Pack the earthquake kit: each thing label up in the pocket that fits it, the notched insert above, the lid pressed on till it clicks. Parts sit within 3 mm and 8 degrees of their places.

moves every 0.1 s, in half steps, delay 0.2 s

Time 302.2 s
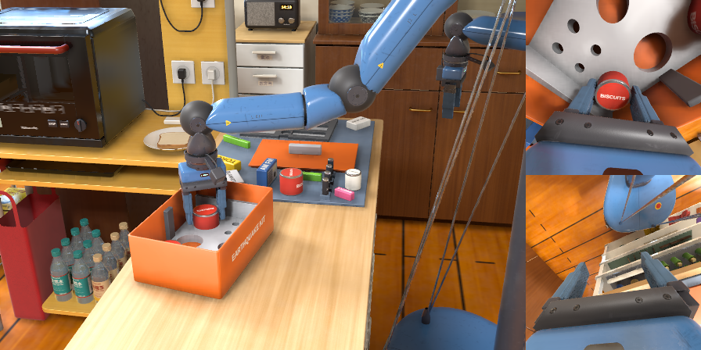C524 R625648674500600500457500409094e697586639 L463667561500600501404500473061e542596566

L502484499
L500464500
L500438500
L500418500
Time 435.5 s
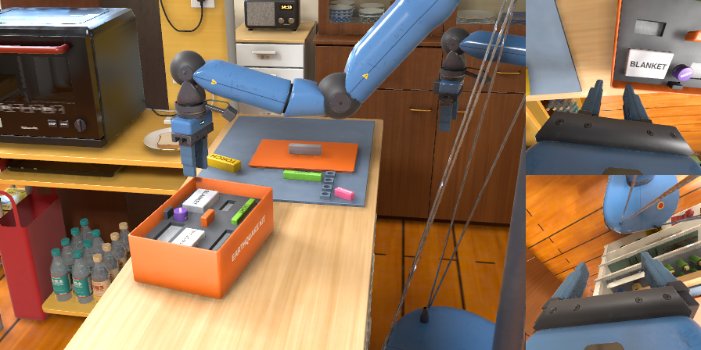C524 R624658675500600500458500409094e696596640 L458645581499600500455500411038e537602575

L518506636500510500500
L518522636502510499500
L519540633502510499500
L519554626500510500500
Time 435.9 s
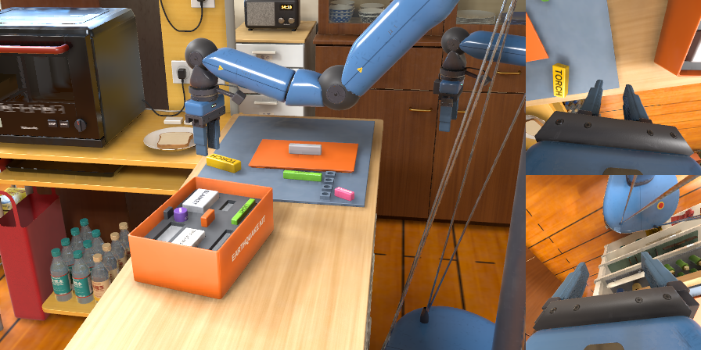C524 R624658675500600501458501409094e696596640 L462645607500600500449500414038e538601587

L515560612501510502500
L510548579
L506530546503504501500
L503514519
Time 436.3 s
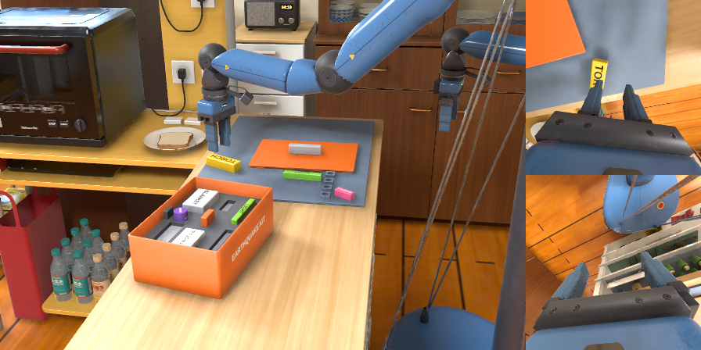C524 R624658675500600500458500409094e696596640 L467657639500600499441500419038e537595601

L500504504
hold
hold
hold
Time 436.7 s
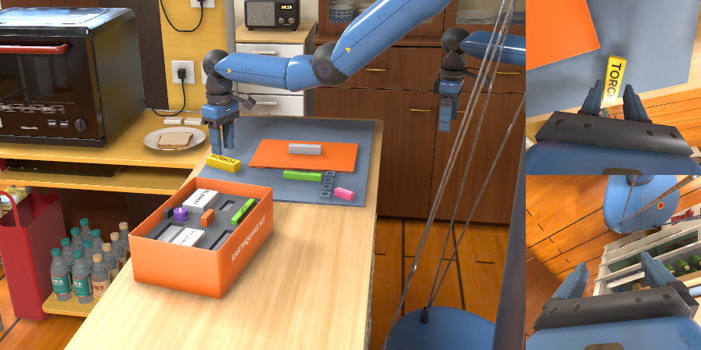C524 R624658675500600500458500409094e696596640 L468661645500600500440500420038e536593604

L498510501500500500508
L499522503
L501530502
L500534500
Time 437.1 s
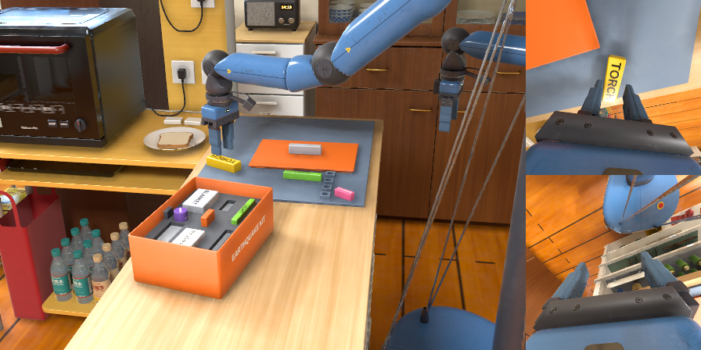C524 R624658675500600500458500409094e696596640 L468662645500600500440500420038e536593604

L500528500
L500518500
L500508500
hold
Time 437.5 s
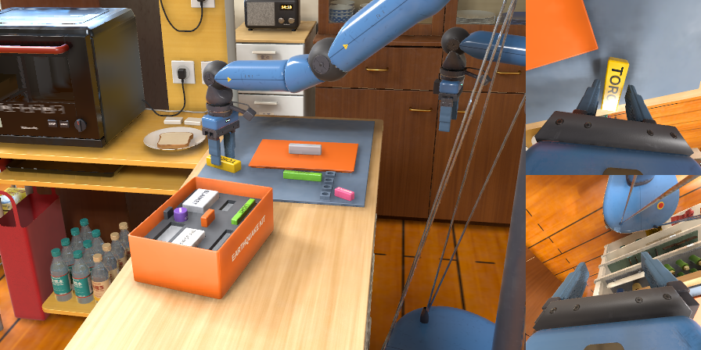C524 R624658675500600500458500409094e696596640 L468669645500600500440500420046e534591605

L500500500
hold
L500500500500498500476
hold
hold
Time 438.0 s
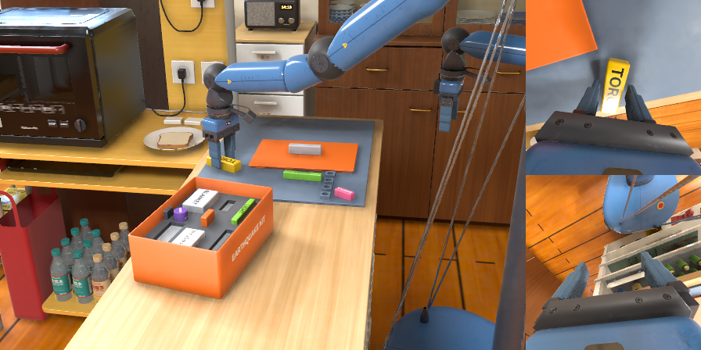C524 R624658675500600500458500409094e696596640 L468670645500600500440500420046e534590605

hold
hold
hold
hold
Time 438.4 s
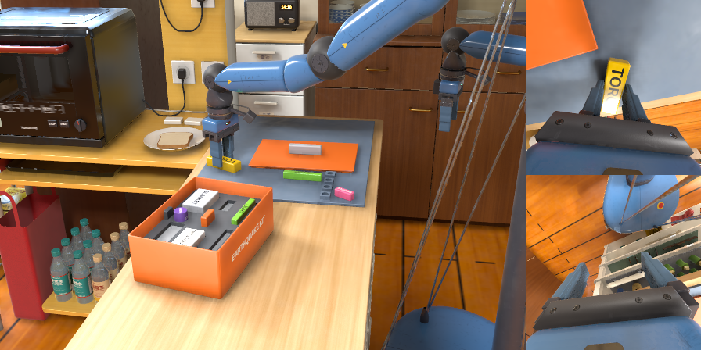C524 R624658675500600500458500409094e696596640 L468670645500600500440500420032e534590605

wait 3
L500480500
L500458496
L497430481500492500500
L493408459499482498500
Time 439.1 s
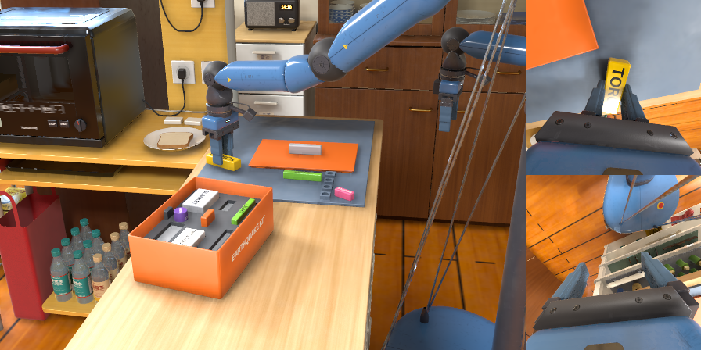C524 R624658675500600500458500409094e696596640 L468667645500600500440500420031e534591605

L488402427499468498500
L485412395499454498500
L481440374499444498500
L478468367499440498500
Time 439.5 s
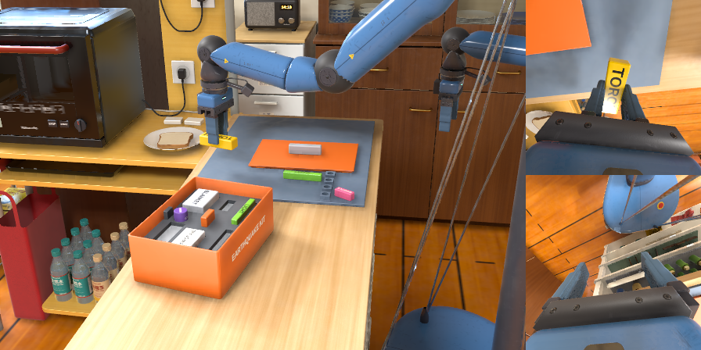C524 R624658675500600500458500409094e696596640 L466648633500600500456500410031e537596599

L477488365500440500500
L477496365498440501500
L477500365497440499500
L478500367499440498500
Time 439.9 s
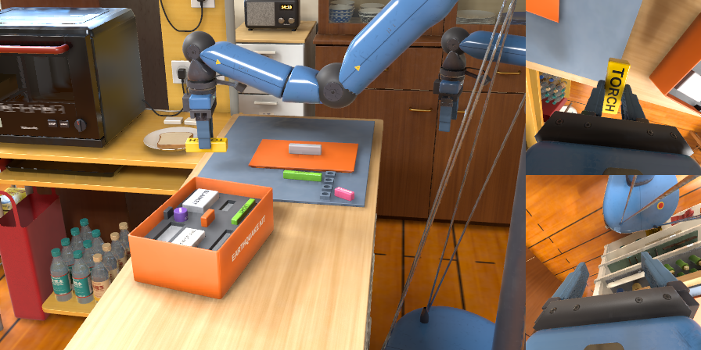C524 R624658675500600500458500409094e696596640 L461641604500600501500501400031e536600586

L478498367500440500500
L478500367498440501500
L477498365498440501500
L478498367498440501500
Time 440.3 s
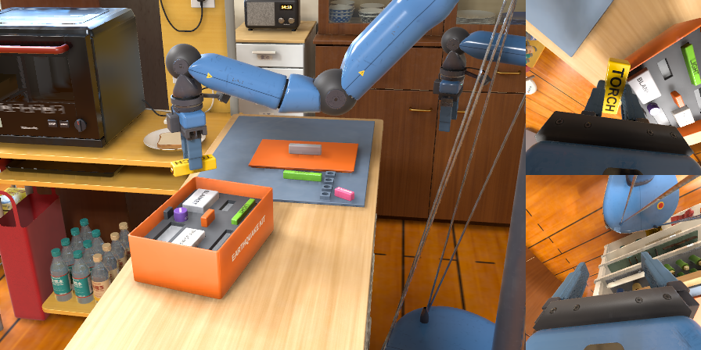C524 R624658675500600500458500409094e696596640 L456642575500600500544500410031e534600573

L478498367498440501500
L479498371500442500500
L481498386500450500500
L484502408498460501500
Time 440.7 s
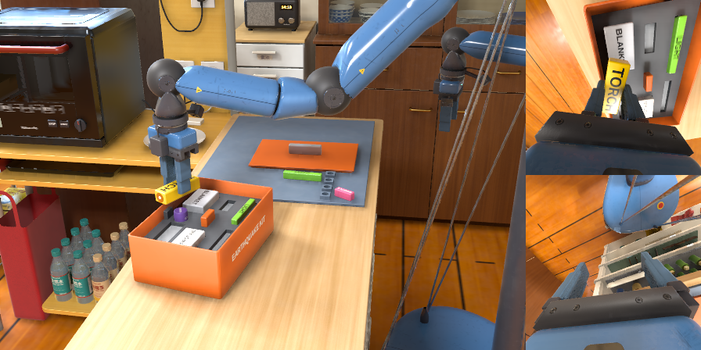C524 R624658675500600500458500409094e696596640 L451642545500600500580500440031e529595560

L489516443498474501500
L496532472498486501500
L498540489
L499538498
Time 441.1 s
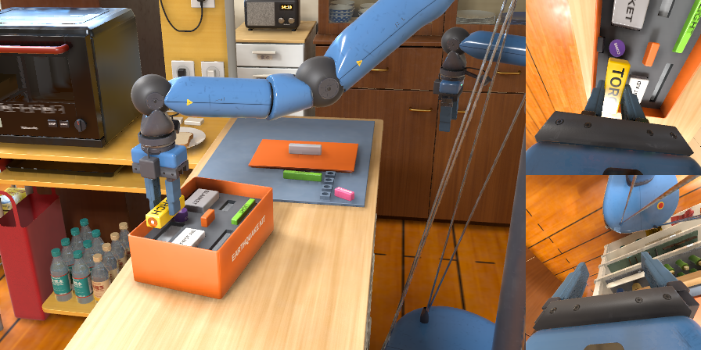C524 R624658675500600500458500409094e696596640 L448643528501600500593500462031e524587550

L499522503
L501508502
L500500500
hold
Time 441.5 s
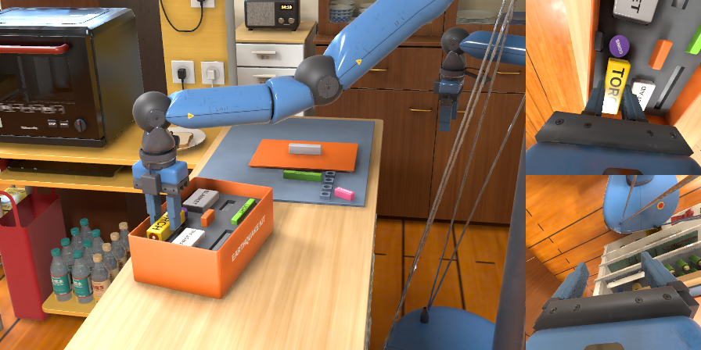C524 R624658675500600500458500409094e696596640 L447651527500600500593500464031e524586550

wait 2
L500500500
L497502499503500501500
L497504499
L499508498
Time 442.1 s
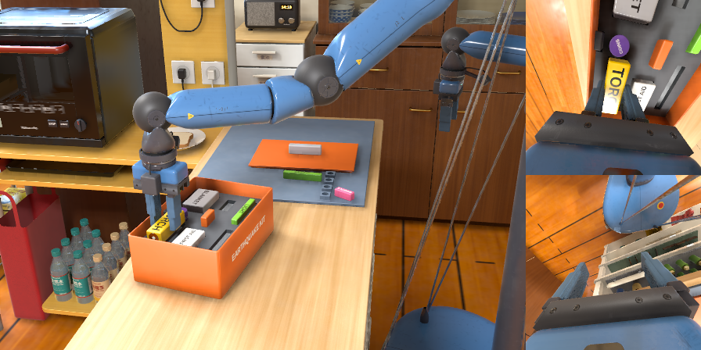C524 R624658675500600500458500409094e696596640 L447651527500600500593500464031e524586550

L500510500
L500510500
L500510500
L500508500
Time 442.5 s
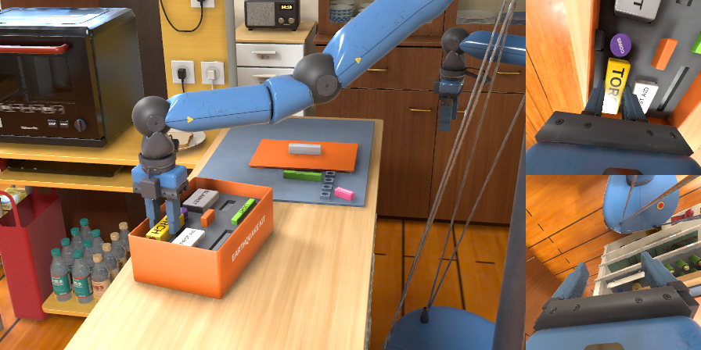C524 R624658675500600500458500409094e696596640 L447653527500600501593500464031e523585549

L500504500
hold
hold
L501502502500500500510
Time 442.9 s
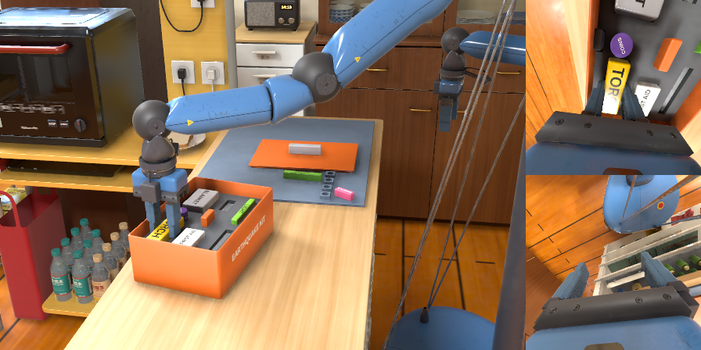C524 R624658675500600500458500409094e696596640 L447655527500600501593500464031e523585549

L501502502500500500506
L501502502502500499500
hold
hold
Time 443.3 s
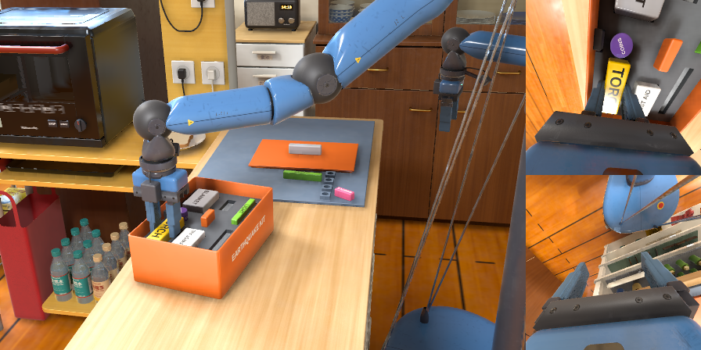C524 R624658675500600500458500409094e696596640 L447655527500600500593500464031e523585549

hold
hold
hold
hold
hold
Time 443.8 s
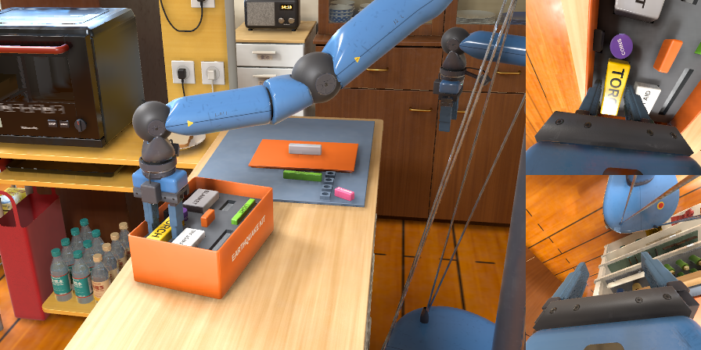C524 R624658675500600500458500409094e696596640 L447655527500600501593500464041e523585549

hold
hold
L500480500
L502462499
L508454505498504501500
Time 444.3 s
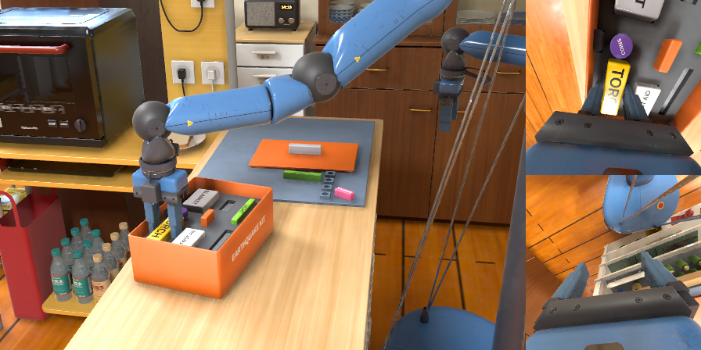C524 R624658675500600500458500409094e696596640 L447655527500600501593500464037e523585549

L518454512498510501500
L541470531499524503500
L566490548499538503500
L585500562498548504500
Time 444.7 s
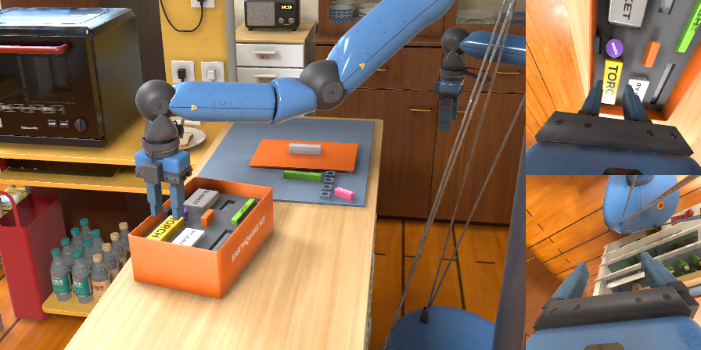C524 R624658675500600500458501409094e696596640 L449646528499600500592501461037e526589550

L595498570496554505500
L606500577496560505500
L611500581495564508500
L611498581495564510500
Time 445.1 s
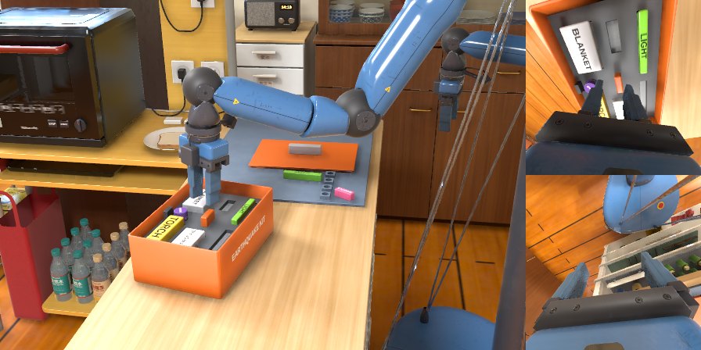C524 R624658675500600500458501409094e696596640 L469644542494600499569503428037e544606558

L611498581493564512500
L612498582492566510500
L612498582493564507500
L611500581493564504500
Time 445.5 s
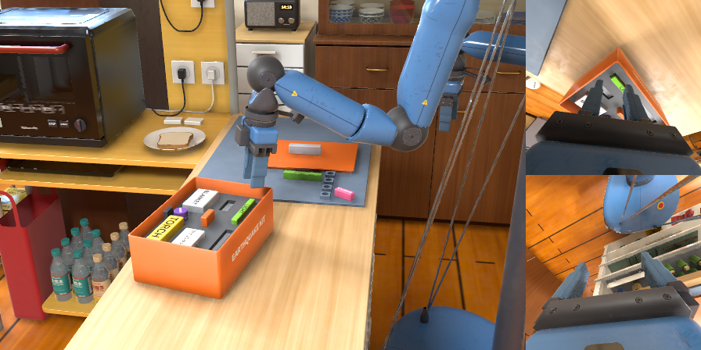C524 R624658675500600500458501409094e696596640 L493643560485599499527503404037e570619567

L610502582494564499500
L610514582496564493500
L609530580495564489500
L604560576495562484500
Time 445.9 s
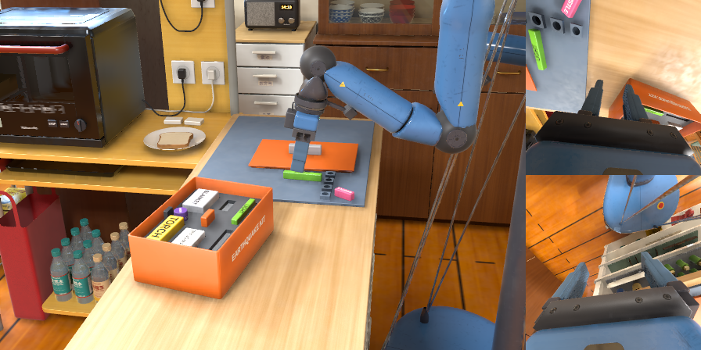C524 R624658675500600500458500409094e696596640 L514643575482598501486498401037e596622570

L594586568495556482500
L573582551496542483500
L547562532496528486500
L522536516496514491500
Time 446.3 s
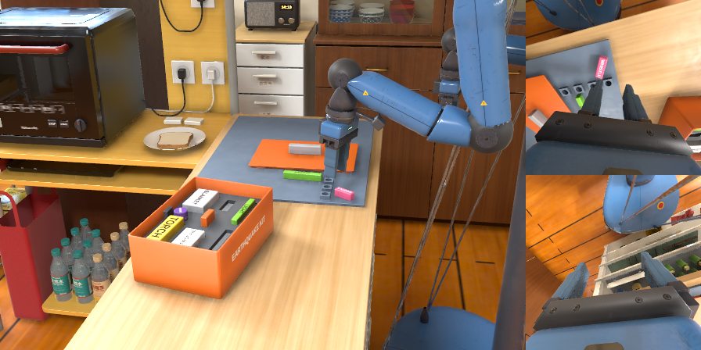C524 R624658675500600500458500409094e696596640 L537655592493600502443497418037e612619562

L507512507
hold
hold
hold
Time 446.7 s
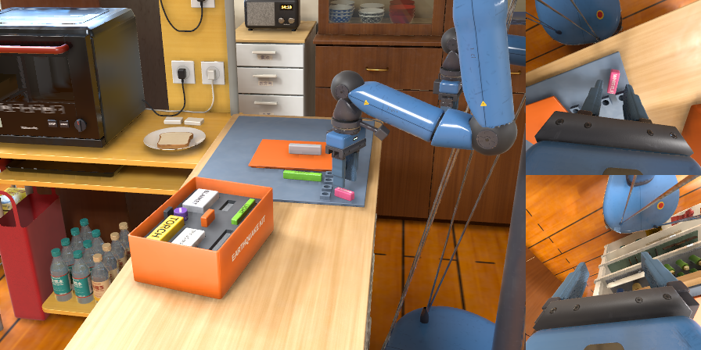C524 R624658675500600500458500409094e696596640 L543663596500600500433500426037e613619559

R500492500e500492500 L500492500e498492501
R500476500e500476500 L500478500e498476501
R500462500e500462500 L500464500e498464501
R500458500e500460500 L500458500e498460501
R500464500e500462500 L500464500e500462500
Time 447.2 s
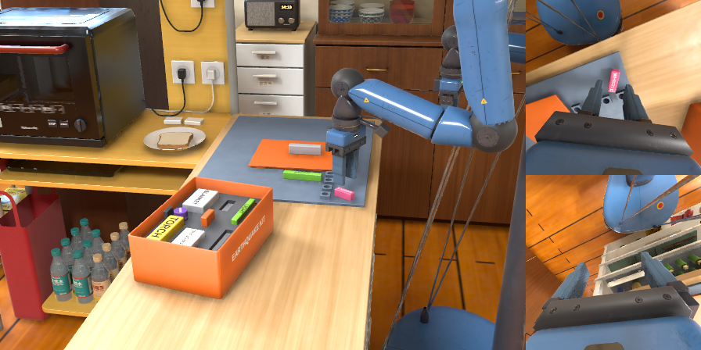C524 R624656675500600500458500409094e696593640 L543662596500600500433500426037e613617559

R500478500e500474500 L500478500e500474500
hold
hold
hold
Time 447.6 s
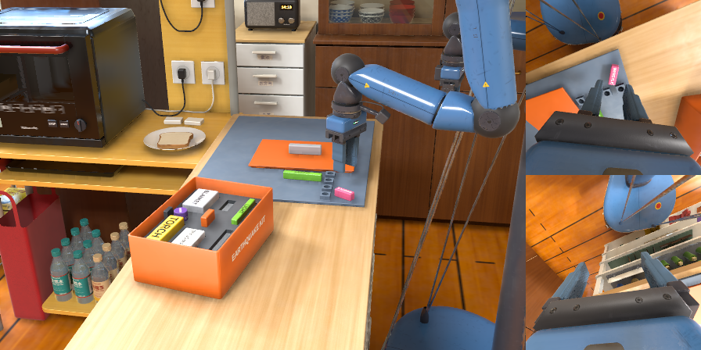C524 R624648675500600500458500409094e696586640 L543653596500600500433500426037e613609559

hold
hold
L502506499500500500495
L500516500
L500528500501502497500
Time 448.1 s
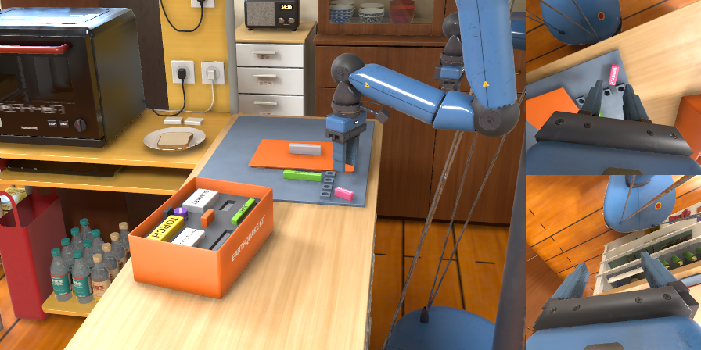C524 R624648675500600500458500409094e696586640 L543653596500600500433500426037e613609559

L499538498
L499548498
L500554500
L500546500
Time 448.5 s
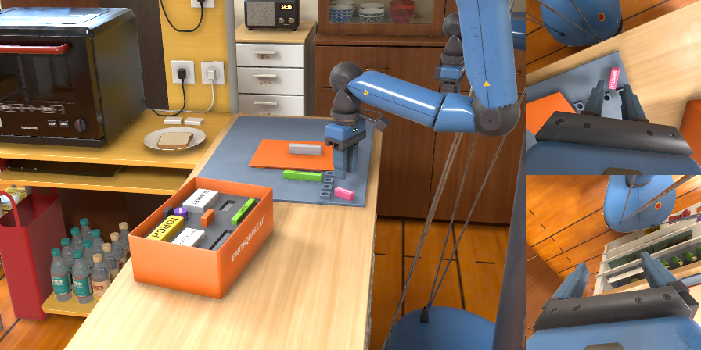C524 R624648675500600500458500409094e696586640 L543659596501600500433501426032e613609560

L500530500
L500514500
hold
hold
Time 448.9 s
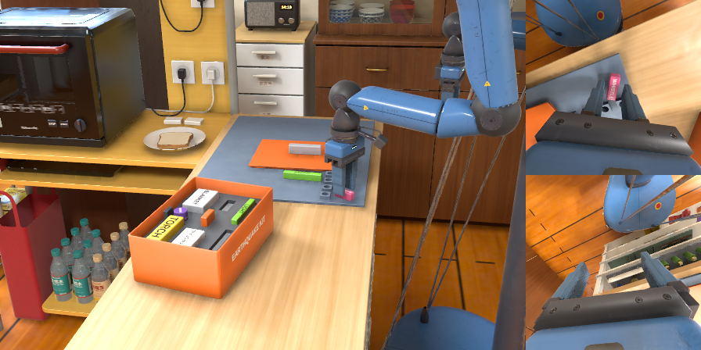C524 R624648675500600500458500409094e696586640 L543669596501600500433501426032e614609559

hold
L500500500500500500477
hold
hold
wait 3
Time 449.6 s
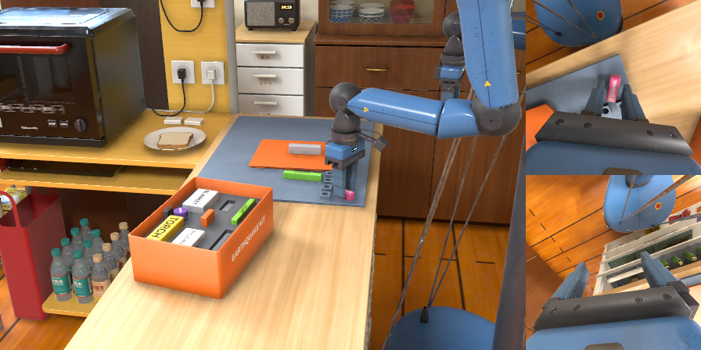C524 R624648675500600500458500409094e696586640 L543670596501600500433501426031e614609559

hold
hold
L500480500501500502500
L497458499502500503500
L488430493500506504500
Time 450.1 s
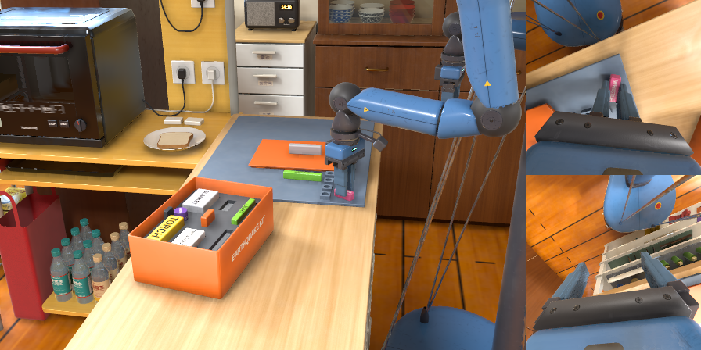C524 R624648675500600500458500409094e696586640 L543669596501600500433501426017e614609559

L472408482500516504500
L442400466500530507500
L414406448498544508500
L395432437495554508500
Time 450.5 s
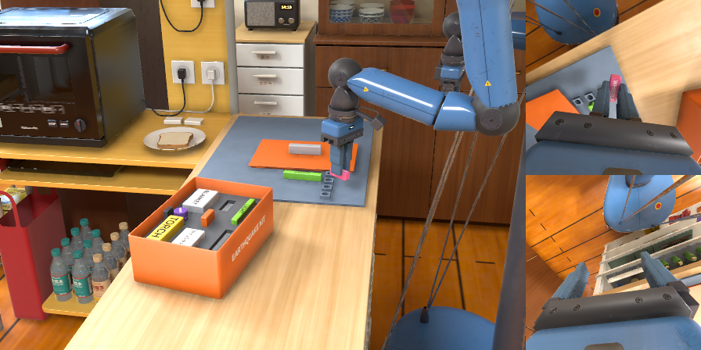C524 R624648675500600500458500409094e696586640 L538652593497600502426499432017e613609561

L385462432494558509500
L381484429492560505500
L381496429489560502500
L380500428492562498500
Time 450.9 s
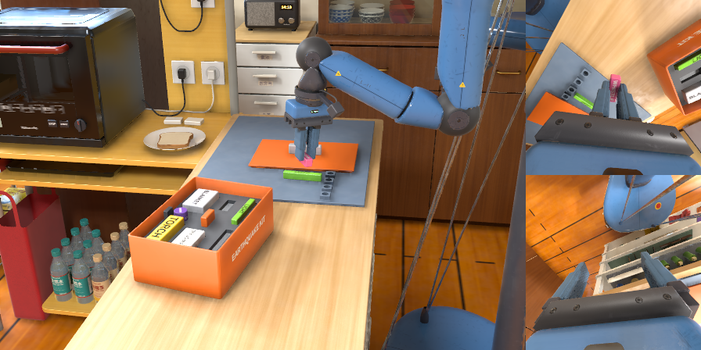C524 R624648675500600500458500409094e696586640 L516640580492600502406493467017e597612569

L382500428492560495500
L388500434494556494500
L400506441496550493500
L427524457497538495500
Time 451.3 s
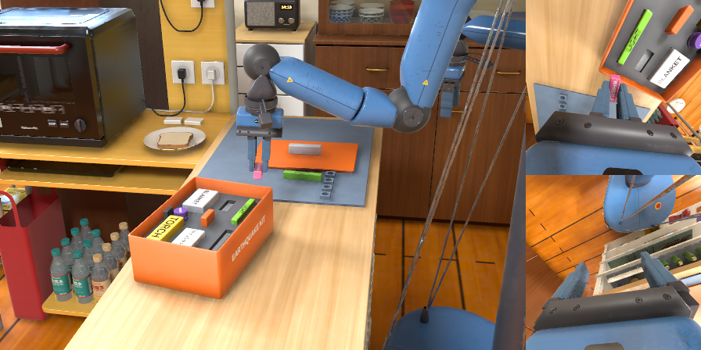C524 R624648675500600500458500409094e696586640 L490640565495600500401495512017e571609569

L457544473500524496500
L481548489
L496540498
L501524502500500500500
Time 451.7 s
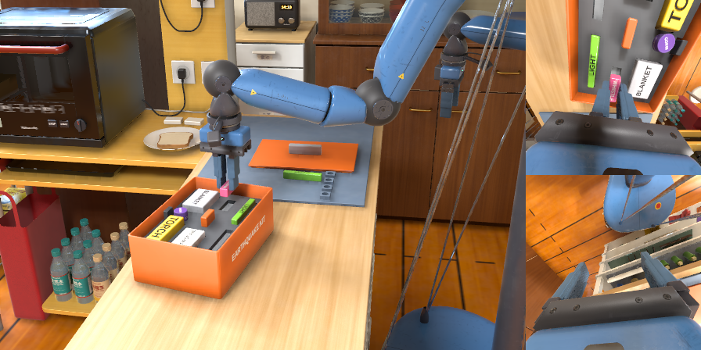C524 R624648675500600500458500409094e696586640 L476646556500600500407500536017e555603566

L500510500
hold
hold
hold
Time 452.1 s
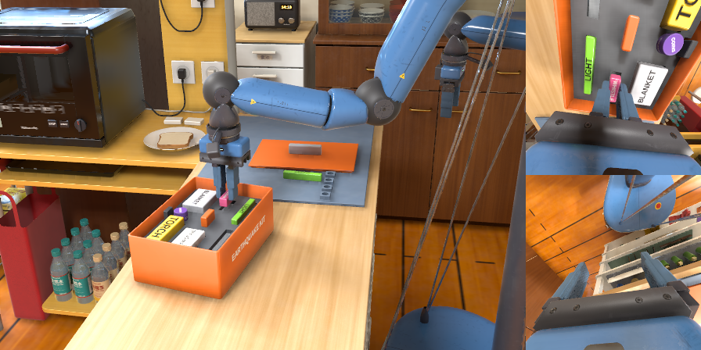C524 R624648675500600500458500409094e696586640 L476651556500600500407500536017e555603566

hold
L500500500
L498502501499502498500
L497504499
L499508498
L500512500
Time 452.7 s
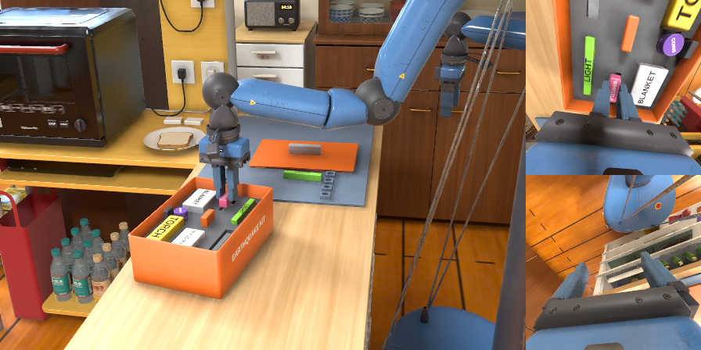C524 R624648675500600500458500409094e696586640 L476651556500600500407500536017e554603566

L503512501
L501510502
L500514500
L497508499
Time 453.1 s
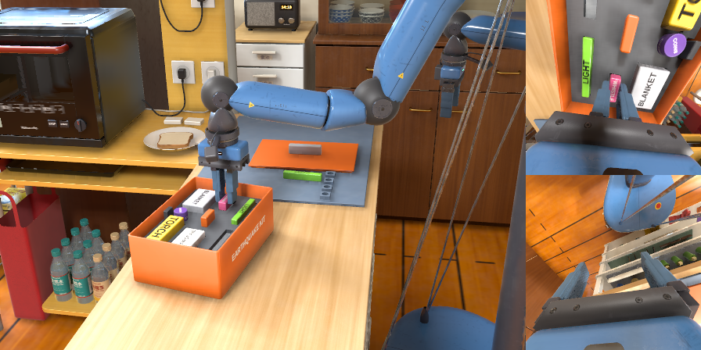C524 R624648675500600500458500409094e696586640 L476653556500600499407500536017e554603566

L500504500
hold
hold
L500502500502500499511
hold
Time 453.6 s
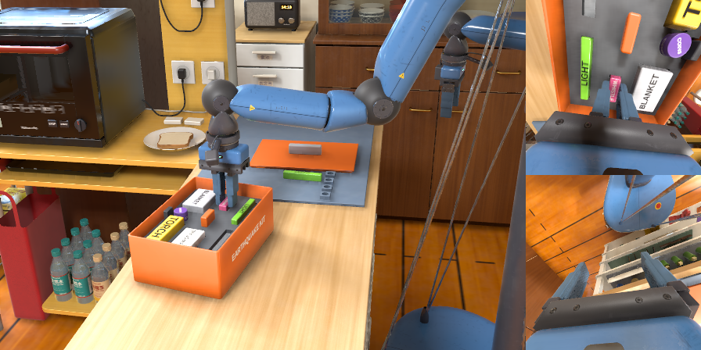C524 R624648675500600500458500409094e696586640 L476655556500600499407500536017e555603566

L500500500
hold
hold
hold
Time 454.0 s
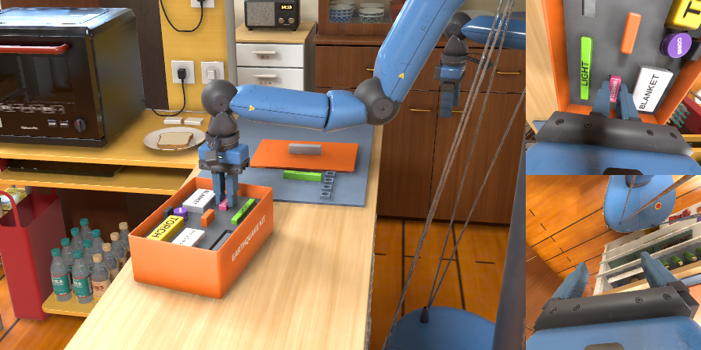C524 R624648675500600500458500409094e696586640 L476655556501600500407500536017e554603565

hold
hold
L500482500
L502462503500498500500
L510450515500490500500
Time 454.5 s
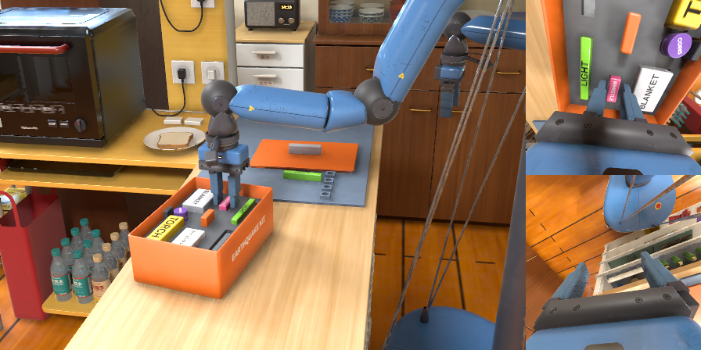C524 R624648675500600500458500409094e696586640 L476655556501600500407500536028e554603565

L521450532500478500500
L539468561500456500500
L556490587500438500500
L570500605500426500500
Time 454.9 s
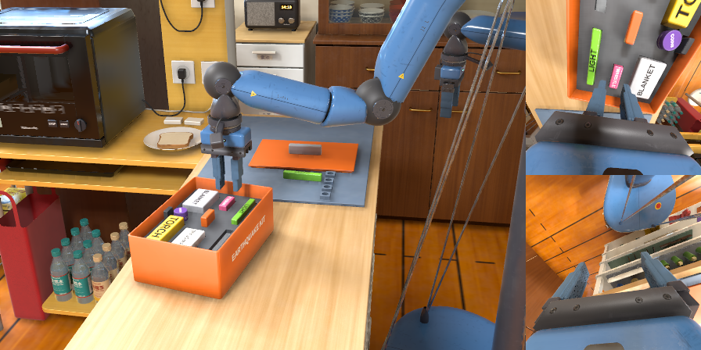C524 R624648675500600500458501409094e696586640 L477647559500600500405500531028e556604567

L575500613500418500500
L577504617500416500500
L575510616503416501500
L573528613503418501500
